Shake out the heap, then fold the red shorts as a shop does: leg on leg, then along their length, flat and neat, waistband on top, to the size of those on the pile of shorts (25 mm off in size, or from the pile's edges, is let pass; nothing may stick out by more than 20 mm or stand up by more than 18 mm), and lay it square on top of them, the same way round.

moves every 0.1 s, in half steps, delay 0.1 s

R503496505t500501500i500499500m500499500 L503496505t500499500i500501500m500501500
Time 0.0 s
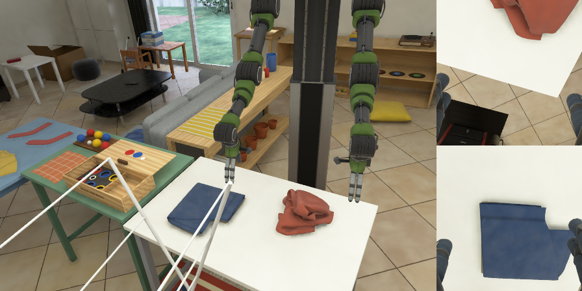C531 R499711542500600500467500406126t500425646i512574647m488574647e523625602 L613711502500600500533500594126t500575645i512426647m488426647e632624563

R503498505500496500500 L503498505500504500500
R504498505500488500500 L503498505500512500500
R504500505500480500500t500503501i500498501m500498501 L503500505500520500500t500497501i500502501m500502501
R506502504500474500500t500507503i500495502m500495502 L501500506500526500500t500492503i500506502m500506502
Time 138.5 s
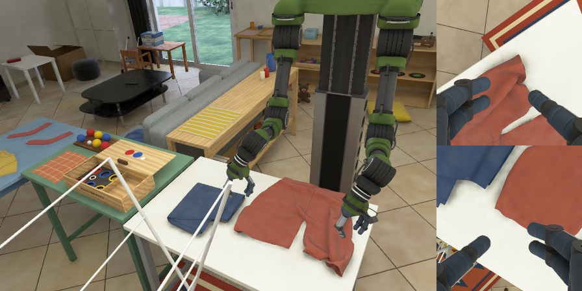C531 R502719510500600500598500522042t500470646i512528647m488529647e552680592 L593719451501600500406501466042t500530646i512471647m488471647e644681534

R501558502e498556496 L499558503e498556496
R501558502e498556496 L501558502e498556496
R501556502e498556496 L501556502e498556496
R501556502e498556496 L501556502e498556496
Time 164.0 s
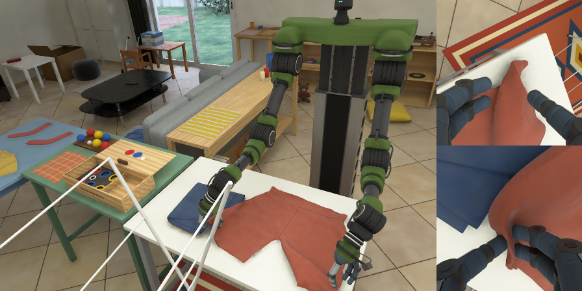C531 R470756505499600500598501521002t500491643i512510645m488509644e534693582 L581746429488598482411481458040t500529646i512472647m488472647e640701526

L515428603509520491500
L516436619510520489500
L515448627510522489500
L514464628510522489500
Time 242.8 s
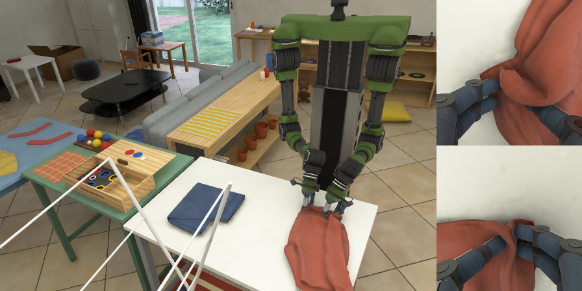C531 R579764536500600500547500588008t500488643i512514645m488513645e575721636 L603764520500600499410500457020t500519646i512483646m488481647e666723598

R500506504i500497499 Lt500473486i500520492m500521491
Rt500505499i500495499m500496499 Lm500517493
R498508505t500513494i500489496m500489496 Lt500481489i500514494m500514494
Rt500521488i500482492m500482492 Lt500481491i500514495m500513495
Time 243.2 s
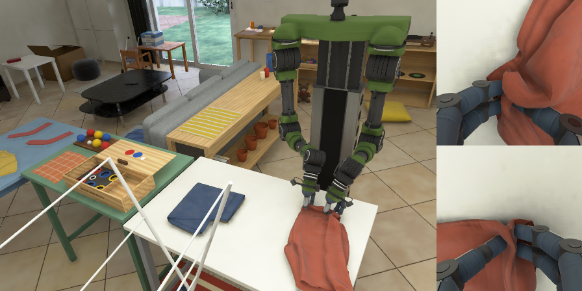C531 R579764536501600500547500588007t500489643i512513645m488513645e575721636 L603764520500600500410500457001t500509641i512491643m488491643e666723598

Rt500520489m500483493 L503504501t500482491i500513495
Rt500518491i500486494m500486494
Rt500517492m500487495 Lt500483491i500513495m500512495
Rt500519490i500485494m500486494 L502506499t500481490i500514494m500513494
Rt500520489i500484493m500484493 Lt500479488i500515493m500515493
R496508506t500521489 Li500516493
L503504501
Rt500521488
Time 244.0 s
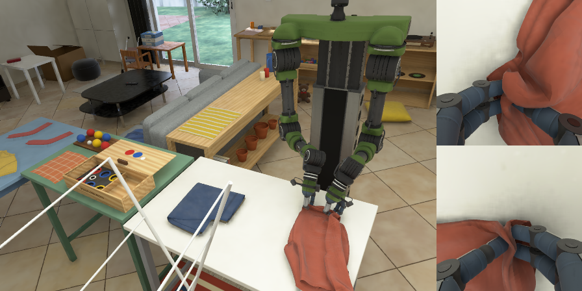C531 R579765536501600500547500588001t500491642i512510644m488510644e575721636 L603764520500600500410500457001t500509642i512491643m488492644e666723598

R496510506i500483492
hold
R496508506
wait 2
R496502506 L502498499
R497494508500502500500 L502490499501498502500
R495484509499502498500 L501478502502498504500
R496474511498502496500 L501468502
R496464511498502496500 L502458504502500504500m500515493
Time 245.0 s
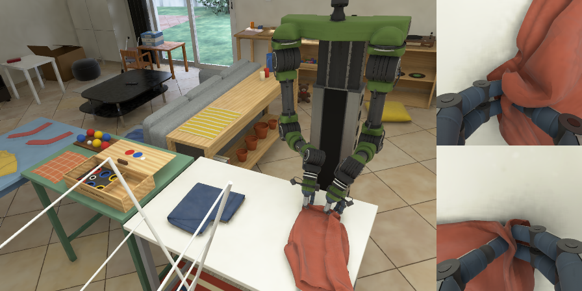C531 R579763536502600499548500588001t500492642i512510644m488510644e575721637 L603762520499600501410499456000t500509642i512491643m488492643e666723598

R498458510497502495500 L502454504503500505500
R498456510497500495500 L504450503503500505500t500479488
R500454509495500494500 L504448503503500507500
R500454509495500494500 L504448505503500507500
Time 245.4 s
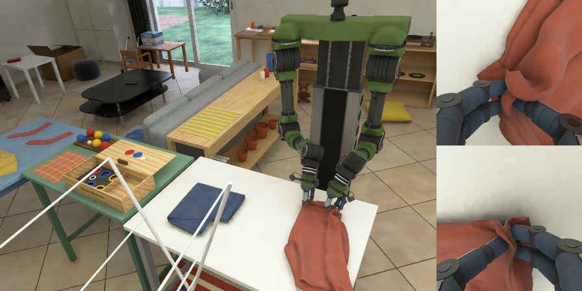C531 R579757537504600498548500588001t500492642i512510644m488510644e575721637 L603756521497600502410498456000t500509642i512491643m488492643e666723597

R500456509494500492500 L504448505503500507500
R500458509496500491500 L505452506504500505500
R500460509497500493500 L505454506504500505500
R500466509497500495500 L504462505
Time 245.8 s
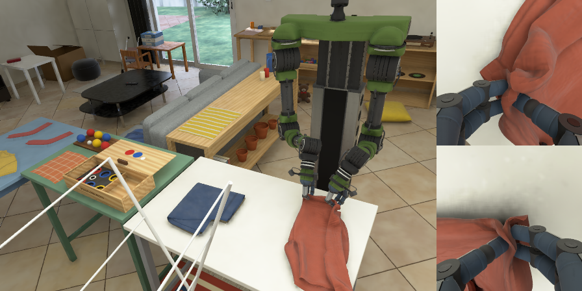C531 R579750538509599495548500588001t500492642i512510644m488510644e574721638 L603748521493600504410496456000t500509642i512491643m488492643e665723596

R501470506497500495500 L504466505502500504500
R501480506
hold
hold
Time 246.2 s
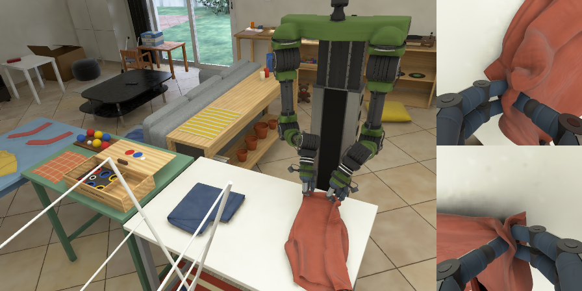C531 R579747538511599494548500588001t500492642i512510644m488510644e574721638 L603745522492599505410495456000t500509642i512491643m488492643e665723595

hold
hold
B499500500
B491500500
B475500499
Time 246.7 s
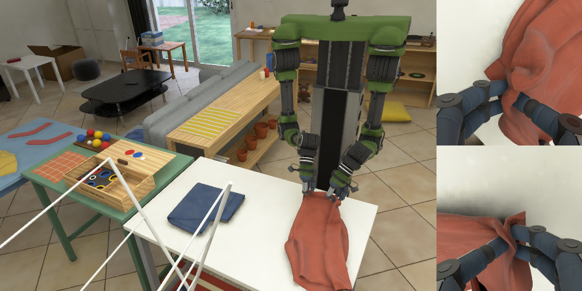C531 R580747539512599494548500588001t500492642i512510644m488510644e575721639 L604745522492599506410495456000t500509642i512491643m488492643e665723596

B459501499
B450501499
B449501499
B456501499
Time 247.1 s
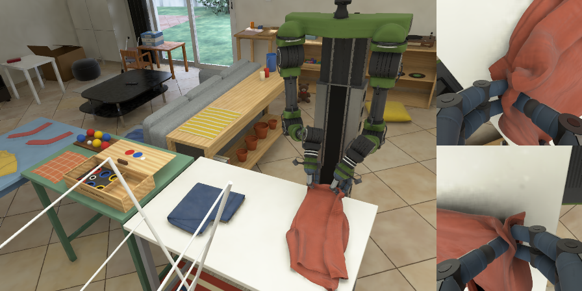C531 R591746556511599493548501588001t500492642i512510644m488510644e585721656 L615744540491599505410494457000t500509642i512491643m488492643e676723612

B470501499
hold
hold
hold
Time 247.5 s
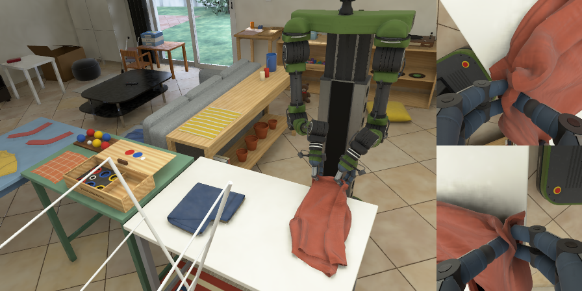C531 R595746563511599493548501588001t500492642i512510644m488510644e590721662 L619744546491599505410494457000t500509642i512491643m488492643e680723618

hold
hold
L506492508
hold
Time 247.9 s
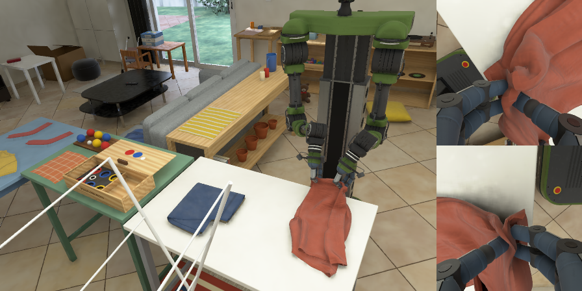C531 R594746562511599494548500588001t500492642i512510644m488510644e589721661 L618744545491599505410495457000t500509642i512491643m488492643e679723618

hold
hold
hold
hold
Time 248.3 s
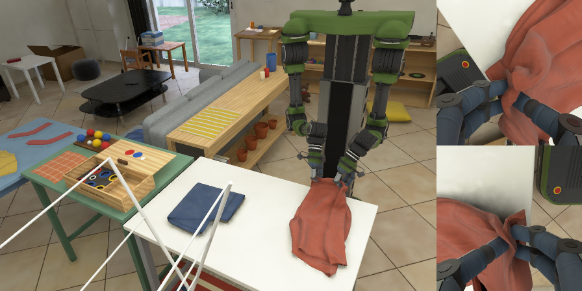C531 R594747562512599494548500588001t500492642i512510644m488510644e589721661 L618744545491599506410495457000t500509642i512491643m488492643e679723618

hold
R501502506 L499500507498500501500
R497508508501500502500 L498504510
R497516512 L496508515496500502500
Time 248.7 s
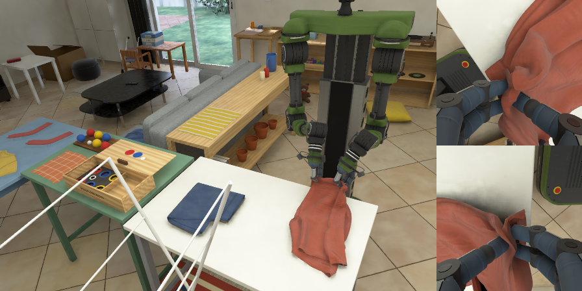C531 R594747562511599494548500588001t500492642i512510644m488510644e589721662 L618745545491599505410494457000t500509642i512491643m488492643e680723618

R494520516502500504500 L495510518495500503500
R493524519 L495514522493500503500
R491526519500498504500 L493516523493500503500
R491528519501498506500 L493518523493500503500
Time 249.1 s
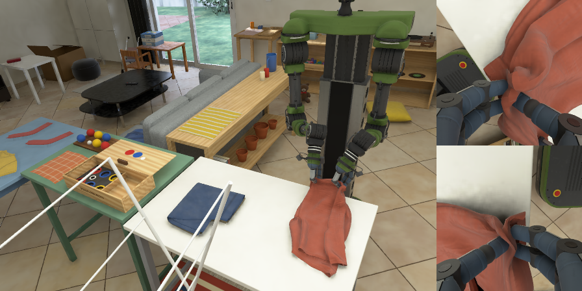C531 R593750564510599494548500588001t500492642i512510644m488510644e589722665 L617747548490599502410492457000t500508642i512491643m488492643e682723622

R490530520 L491520524493500503500
R490532520503500505500 L489520523492498506500
R487532519 L489520523492498506500
R487532519502500504500 L488520521492498506500
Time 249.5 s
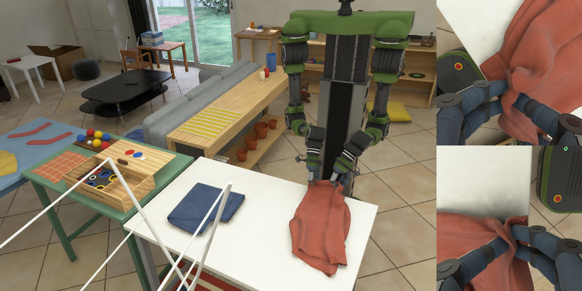C531 R591755567507600495547501588001t500492642i512510644m488510644e589722668 L615750551488599498411488457000t500508642i512491643m488492643e685723627

R486530518502500504500 L487520519493500503500
R485528516502500504500 L486520518493500503500
R487524515502500504500 L487518515493500503500
R486522513 L488516512
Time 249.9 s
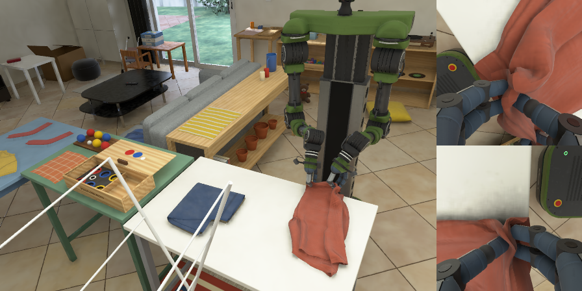C531 R590759569506600496547501588001t500492642i512510644m488510644e589723670 L613753553486599495411485457000t500508642i512491643m488492643e688722629

R490518511 L491512509495500504500
R493512508501500502500 L494508505
hold
L499500503
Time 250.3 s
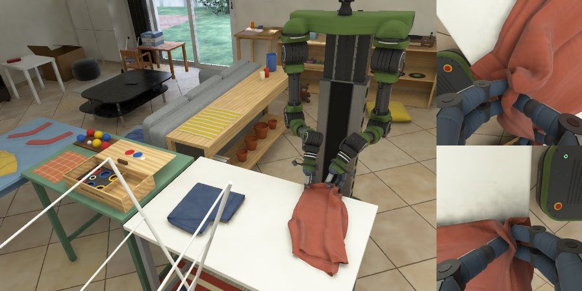C531 R588762570505600497547500588001t500492642i512510644m488510644e588723672 L611755555484598493411482457000t500508642i512491643m488492644e690722631

hold
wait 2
B498500500
B490502500
B481505501
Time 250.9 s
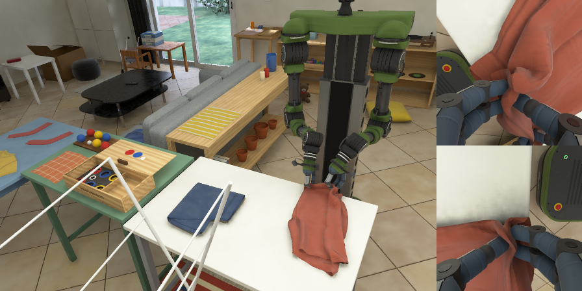C531 R588762570505600497547500588001t500492642i512510644m488510644e588723672 L611755555484598493411482458000t500508642i512491643m488492644e690722631

B479505501
hold
hold
Lt500479488
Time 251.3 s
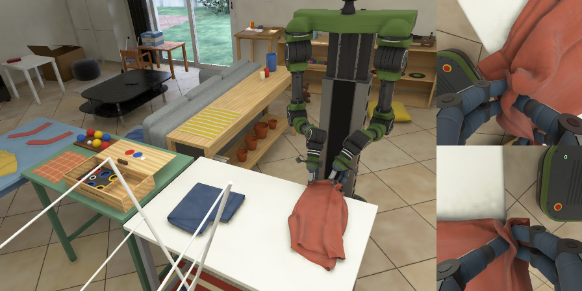C531 R595761577504600496547501588001t500492642i512510644m488510644e593723677 L618754561483598492411481457000t500508642i512491643m488492644e695722636

hold
L499500498i500516493
hold
hold
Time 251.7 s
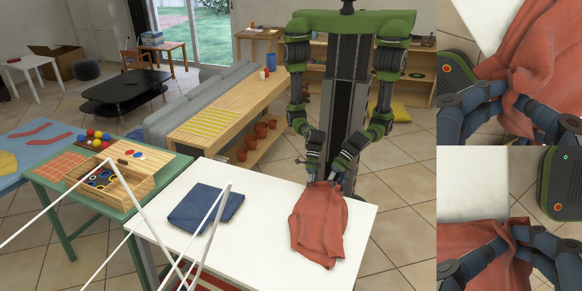C531 R592763575505600497547500588001t500492642i512510644m488510644e593723677 L616756559484598493411482457000t500508642i512491643m488492644e695722636

Lm500515493
hold
hold
hold
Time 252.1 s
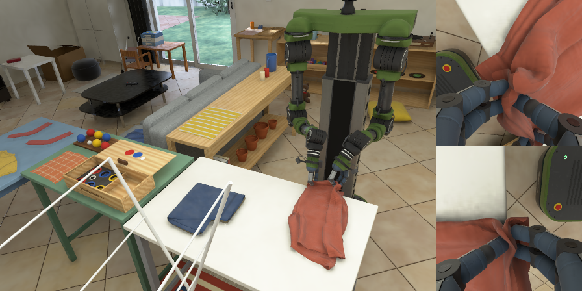C531 R593762575505600497547500588001t500492642i512510644m488510644e593723677 L616755559484598493411482457000t500508642i512491643m488492644e695722636

hold
hold
R503498505 L501498502
R504500509
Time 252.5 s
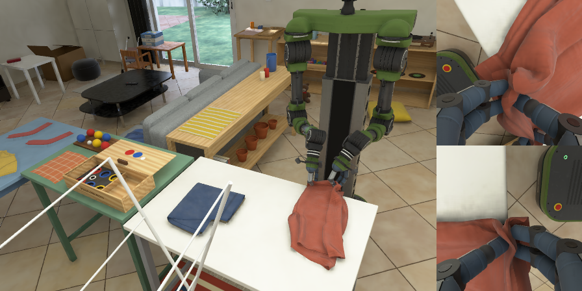C531 R593762575505600497547500588001t500492642i512510644m488510644e593723677 L616755560484598492411482457000t500508642i512491643m488492644e695722636

R506500513
R508500516
R508498518
R508498516
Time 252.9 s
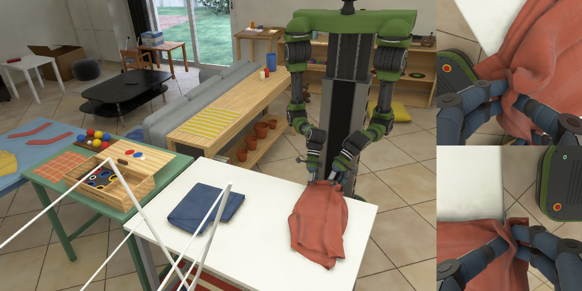C531 R594762577505600497547501588001t500492642i512510644m488510644e593723679 L616755559484598493411482457000t500508642i512491643m488492644e695722636

R506498513
hold
hold
hold
